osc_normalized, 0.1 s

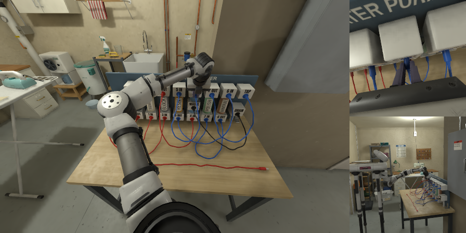R 849 -90 252, 44 -1 -90, -1 -100 0, 13. Base. Camera 255 4 596, 76 3 -65, 5 -100 0

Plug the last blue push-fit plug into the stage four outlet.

[0.000, 0.000, 0.000, 0.000, 0.000, 0.000, 0.49, 0.000, 0.000, 0.000]
